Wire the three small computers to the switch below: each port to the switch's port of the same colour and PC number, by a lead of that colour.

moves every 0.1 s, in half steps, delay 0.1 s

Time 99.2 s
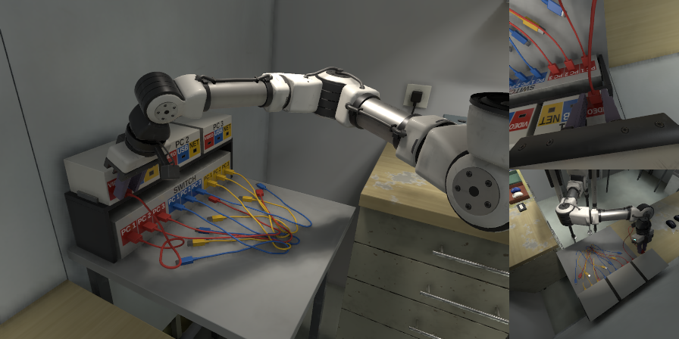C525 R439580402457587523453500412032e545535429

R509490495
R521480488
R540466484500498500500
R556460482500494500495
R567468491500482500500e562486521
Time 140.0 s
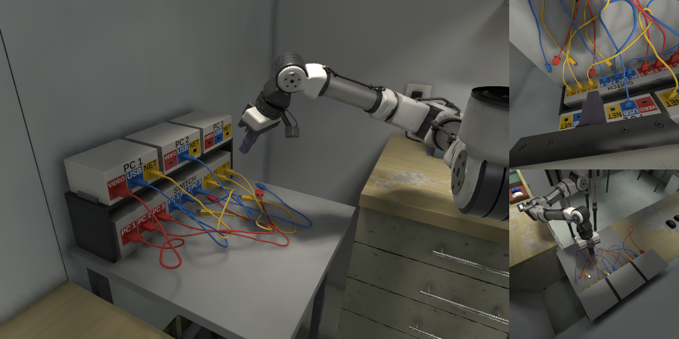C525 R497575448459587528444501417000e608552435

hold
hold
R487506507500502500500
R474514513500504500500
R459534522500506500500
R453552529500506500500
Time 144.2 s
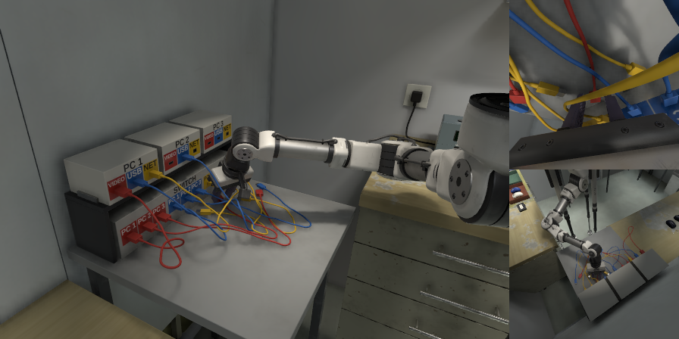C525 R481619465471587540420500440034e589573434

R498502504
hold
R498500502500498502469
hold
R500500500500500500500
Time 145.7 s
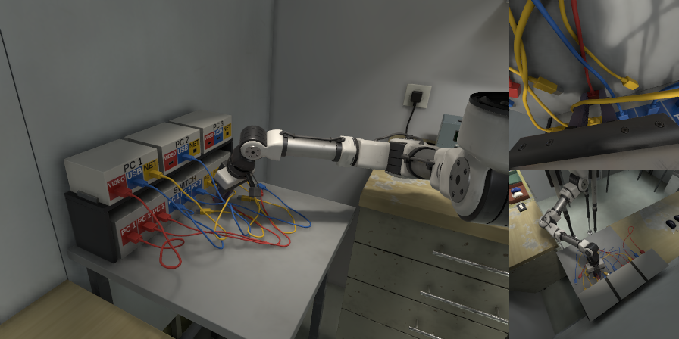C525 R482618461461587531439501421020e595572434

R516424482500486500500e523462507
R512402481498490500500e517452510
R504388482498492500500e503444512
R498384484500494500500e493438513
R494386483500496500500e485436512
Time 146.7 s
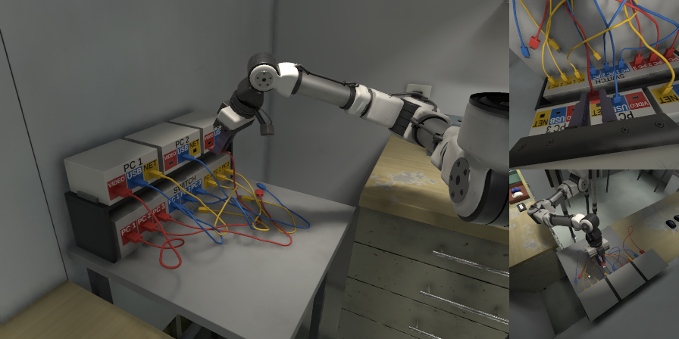C525 R482576450456587525452501412020e594549438

R455504417e445492504
R456522441e450502501
R459534471e458512499
R464532496e470512499
R475532505e484514500
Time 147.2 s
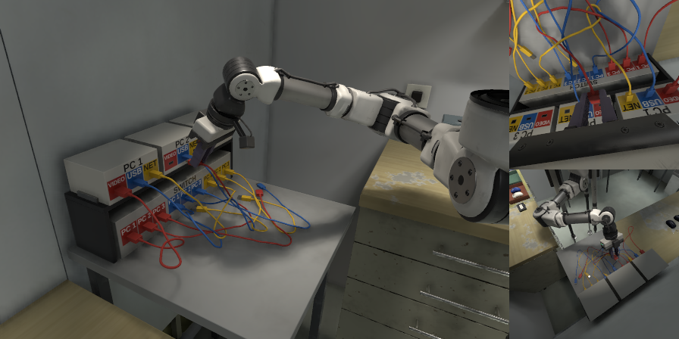C525 R471576431457587525452501412020e581548439

R487514507e492506499
R498504504
hold
hold
hold
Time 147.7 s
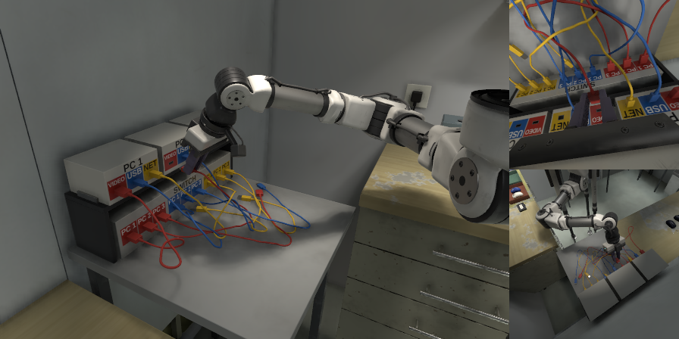C525 R467581432456587524452500412020e579550438

hold
hold
R492496503500498500500
R485494506
R479494510
R476496514
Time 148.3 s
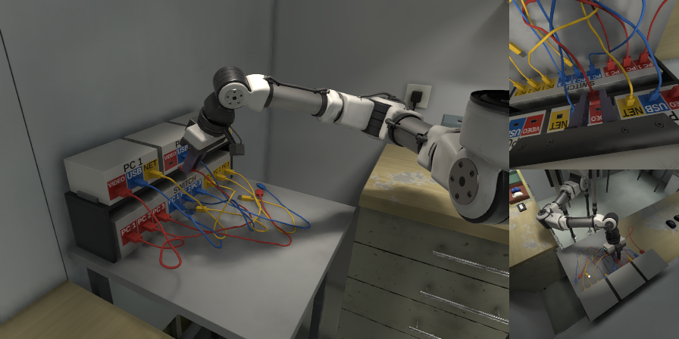C525 R465581433456587524453500412020e577550438

R479498512
R483498510
R487500509
R487500507
R485502506
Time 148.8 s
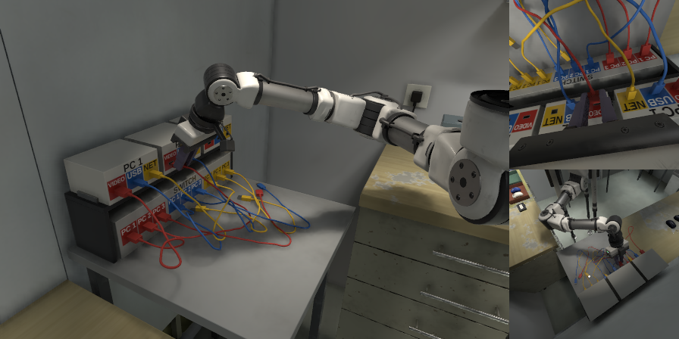C525 R461580435456587524453500412020e573549438

R483504508500500502500
R481506510502500504500
R479506512
R483506510
R481508512
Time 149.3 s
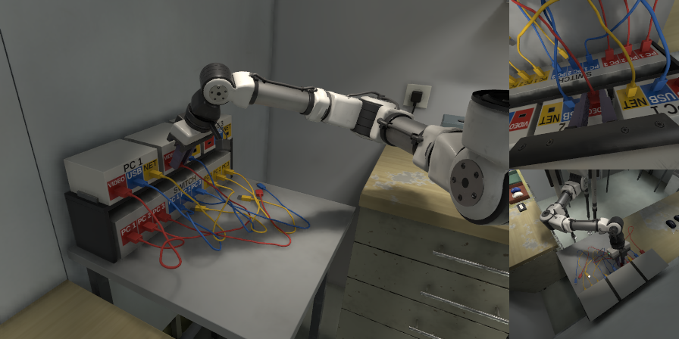C525 R459580436456587524452500412020e571550438

Re498500500
R483508510
R489506507
R494504503502500502500
R498502502500498500500
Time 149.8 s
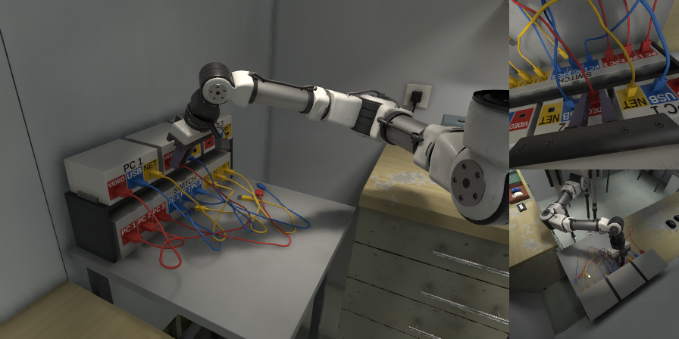C525 R458580436456587524452500412020e571549438

R500502500
R502502500
R500502500500500500500
hold
hold
R498502502
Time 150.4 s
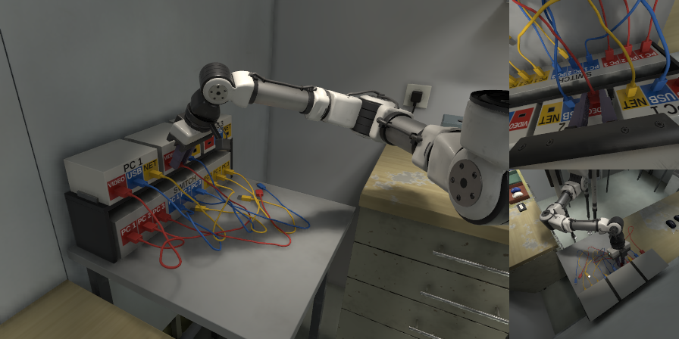C525 R459580436456587524453500412020e571549438

R494502503500500500512
hold
hold
R496502502
R500498498
R511488495
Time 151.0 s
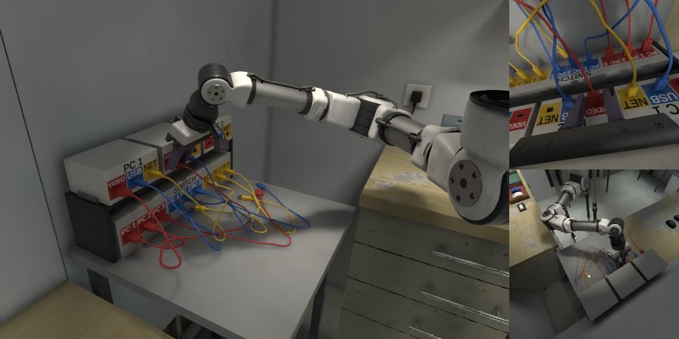C525 R458580437456587524453500412032e571549438

R523478490
R542466486500498500500e536480506
R560460486500494500468
R580472503500482500500
R592486524500472500500
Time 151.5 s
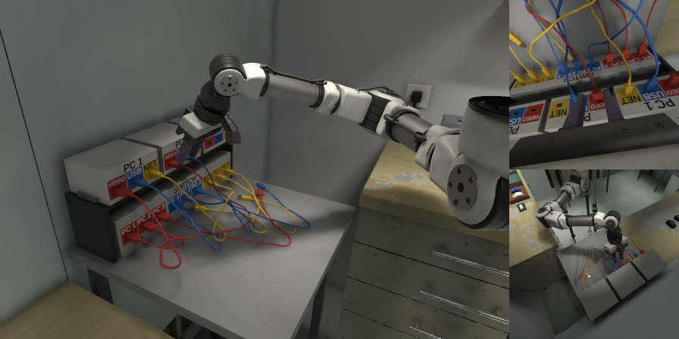C525 R466574434456587523454501411032e578546438

R602500539498464500500e614534490
R604502541498462500500e615530482
R593504536500466500500
R571508528500474500500
R538514518500484498500
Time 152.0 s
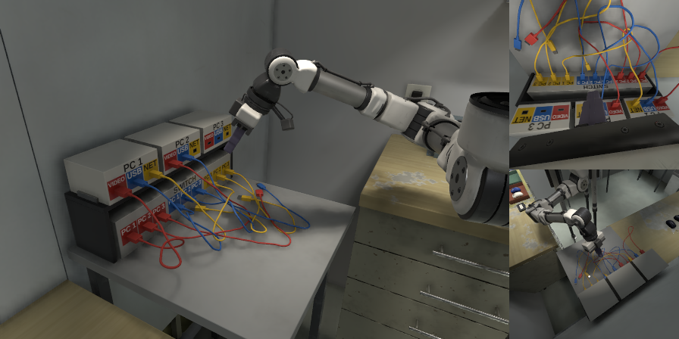C525 R488573442451587511479500402000e604553436

R513518509
R500514504500498500500
hold
hold
hold
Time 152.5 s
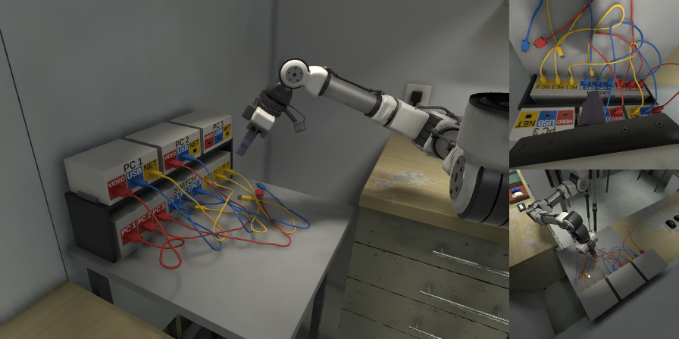C525 R495576445450587506489500401000e609557434

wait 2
R492510499500502500500
R484524500500504498500
R470546501500504498500
R459566504500504500500e472524503
R451580505e466532502
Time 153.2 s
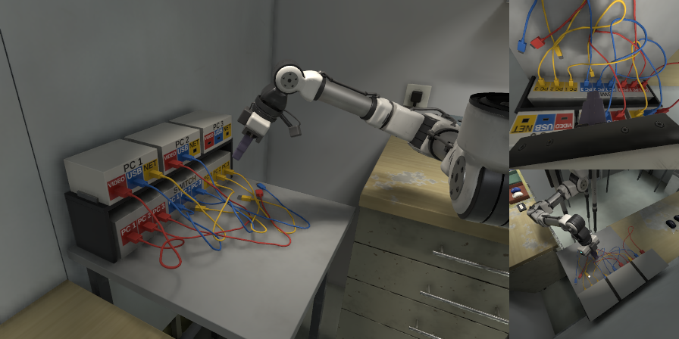C525 R492580446451587507487501401000e606559435

R451584507e466536500
R451586507e462538500
R453586507
R455584507
R457576505
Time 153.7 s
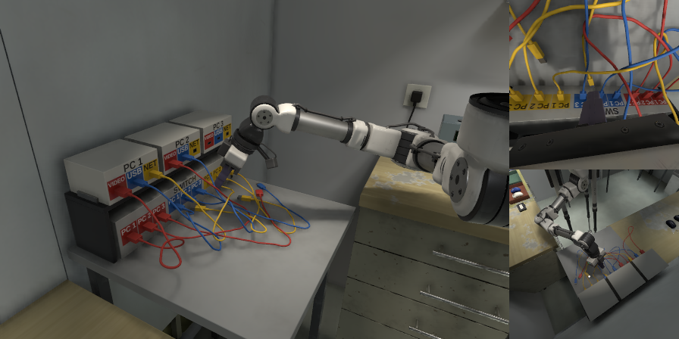C525 R479602447451587507486500401000e597568435

R465562506
R477544506
R497526506e498504498
R515510508
R525502509
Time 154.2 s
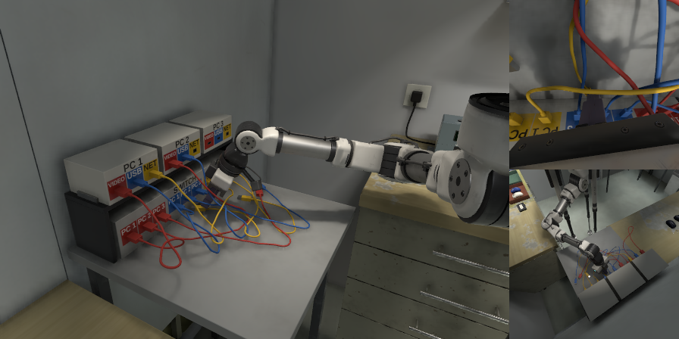C525 R472616448451587507486500401000e591575433

R525500507500500500516
R515500506
hold
hold
hold
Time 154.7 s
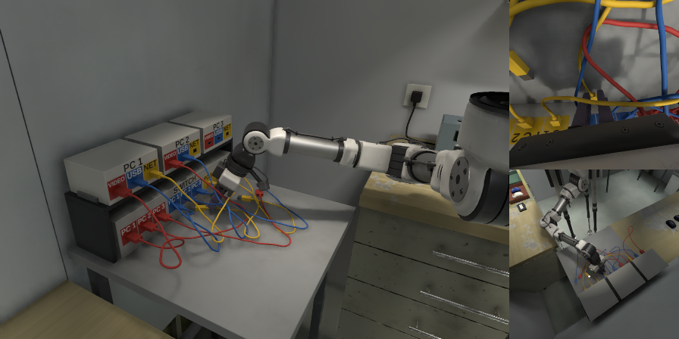C525 R476616450451587507486500401016e595575433

hold
R505500509
R506502517
R504506519
R498512514
R495516510
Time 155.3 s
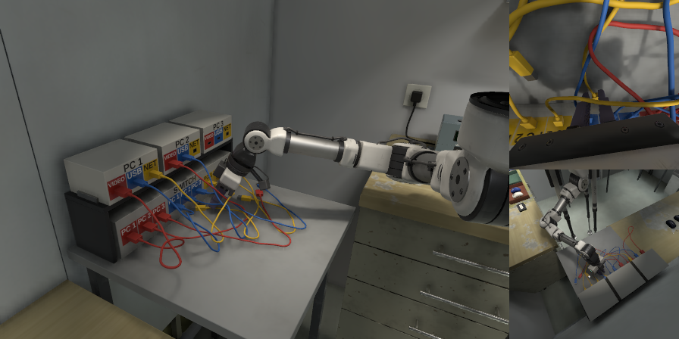C525 R477617452451587507487500401015e595575433

R493518507
R495514508
hold
hold
R500502502500502500484
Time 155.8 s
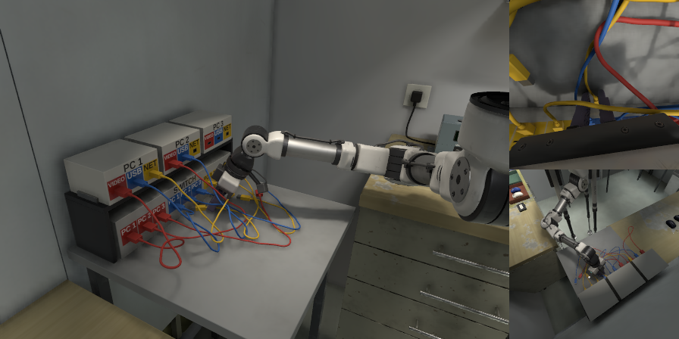C525 R476619453451587507486500401016e594576432

hold
hold
hold
hold
R504500496
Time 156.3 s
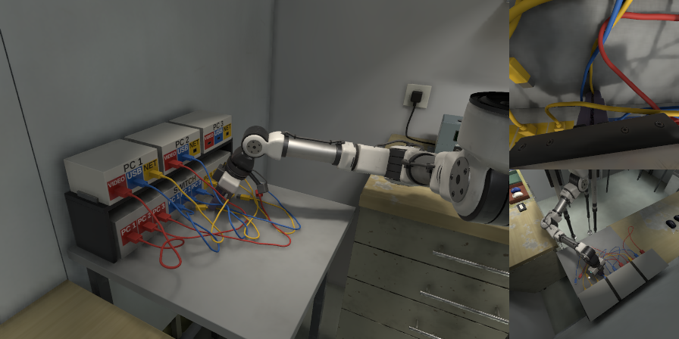C525 R476620453451587508485500401002e594576432

R511500491
R517500488
R520498486
R522498486
R517500488
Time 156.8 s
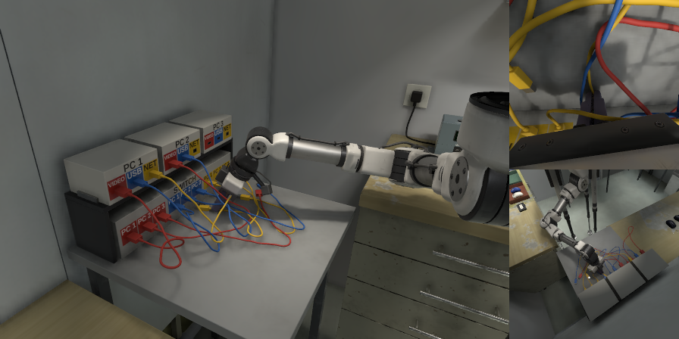C525 R479620451451587508485501401002e597577432

R511500493
R502500496500498500524
R500500498
hold
hold
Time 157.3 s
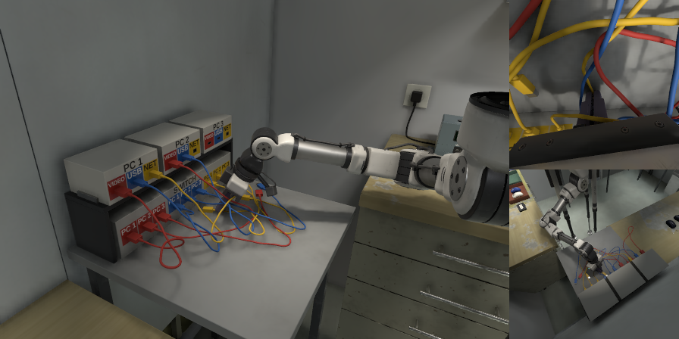C525 R481619449450587508486501401002e600578431

hold
hold
hold
hold
hold
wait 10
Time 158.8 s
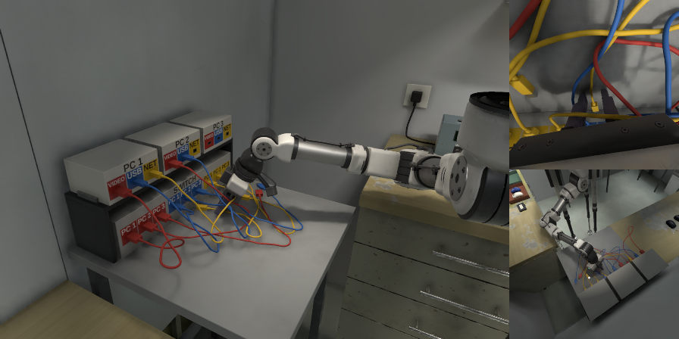C525 R481619449450587507486501401026e600578431

hold
hold
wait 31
R492498503501508508495e504504498
R483498506502514516500
R477498508506518523500
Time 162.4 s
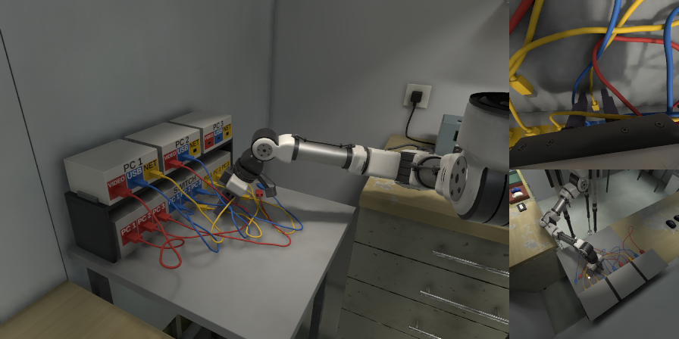C525 R481619449449586509484501401026e600578431

R477498510506520523500
R475498507506518521500
R477500508504514517500
R477500508503508510500
R479502508
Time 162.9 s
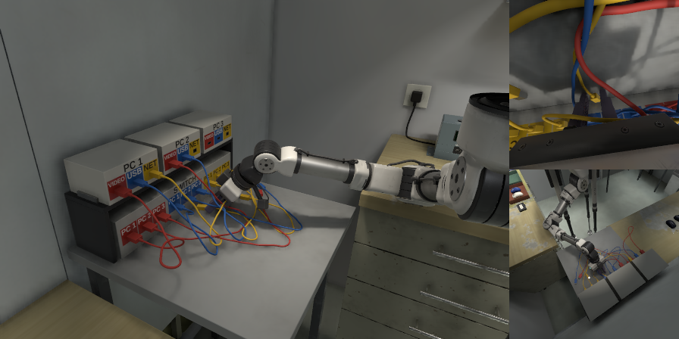C525 R475619451436574521469500405021e601586427

R481502506
R483502506
hold
hold
hold
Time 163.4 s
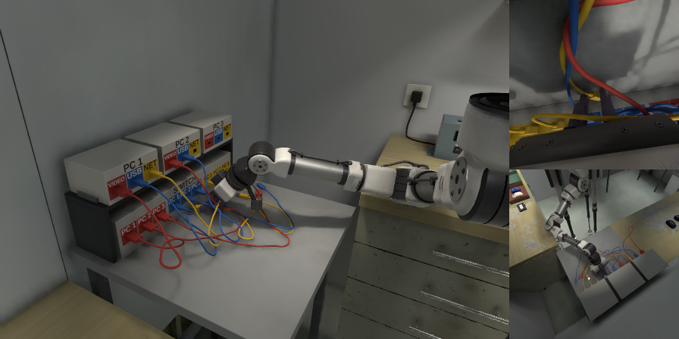C525 R471619453436573522468500405021e598587427

R498500500500500500479
hold
hold
hold
hold
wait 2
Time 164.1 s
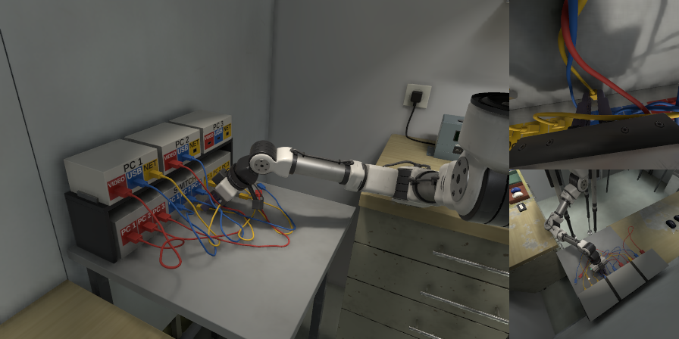C525 R472619452435573521468499405013e598587427

hold
hold
R504498500
R517486496
R536462488e534484500
R550438485e546474501
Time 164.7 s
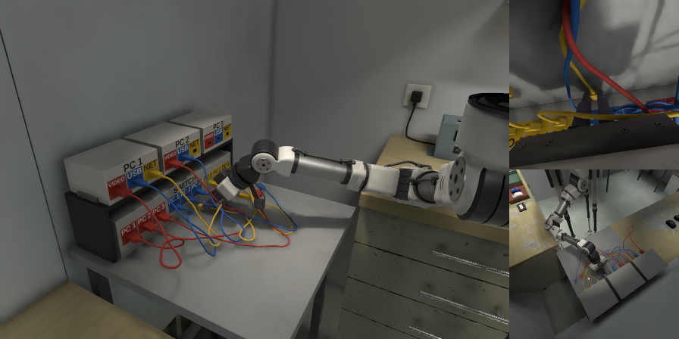C525 R473618452436573521468500405013e600587427

R547416493500504500500e537462508
R532404501500508500500e520454516
R519392506500514498500e501444524
R512390503500518500500e487442525
R502406502500520500500e479448524
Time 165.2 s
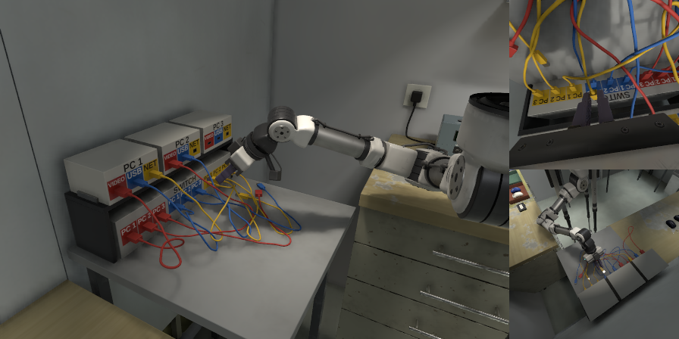C525 R483593451438573527461500408013e607577430

R494430501500516500500e476460520
R481460504500510500500e472474515
R477480510
R483494508
hold
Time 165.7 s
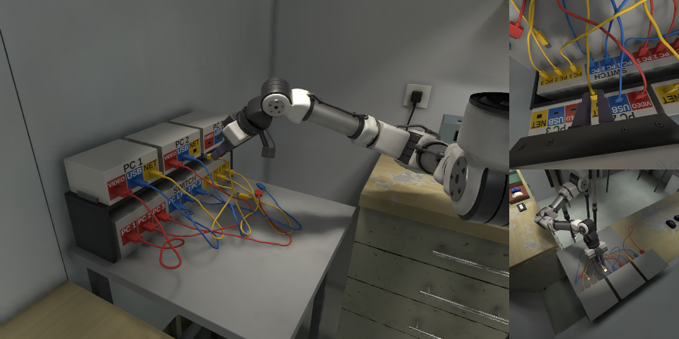C525 R479580452440573533452500412013e600568434

hold
hold
hold
R491498505
R483494510
R479494512
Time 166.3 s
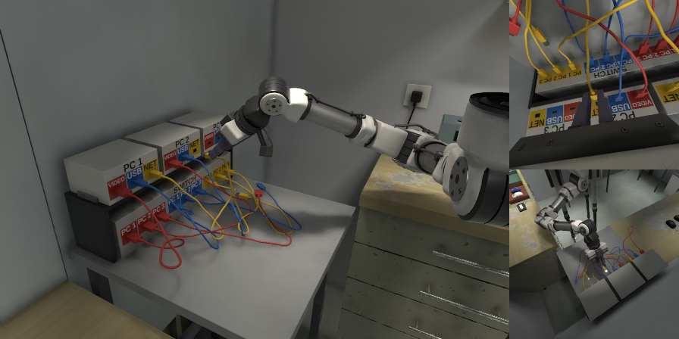C525 R478580453440573533452500412013e599568434

R481496510
R483498510
R485498508
R485498508
R487500507
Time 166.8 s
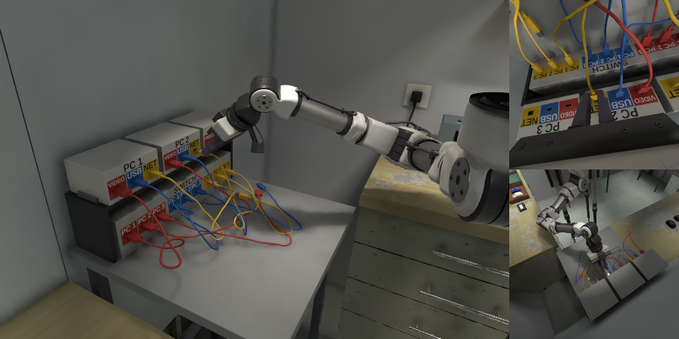C525 R473579455440573533452500412013e594566435

R487500509
R483502512
R478504514504500504500
R472506515
R470510517503502506500e486502500
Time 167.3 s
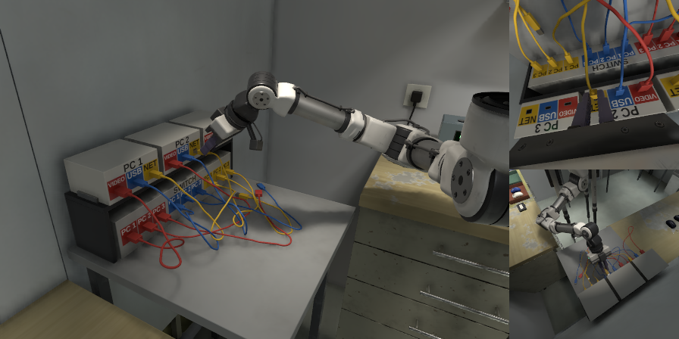C525 R473579456441574532453500412013e593566436

R468508519505502507500
R474506519
R476506518
R476506518
hold
R482504514503504506500
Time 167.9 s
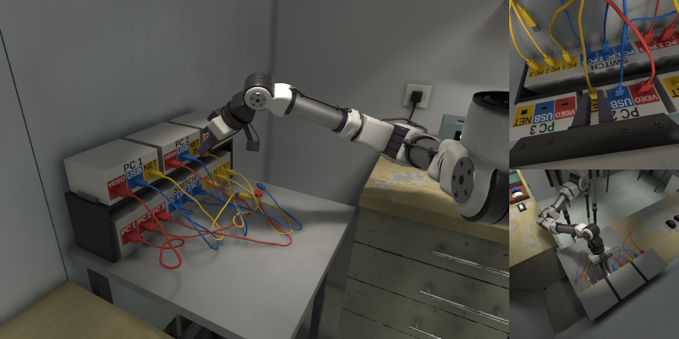C525 R471579456441574532454501411013e591565436

R489502511502502504500
R493500507
R495500506502502502500
R495500506
hold
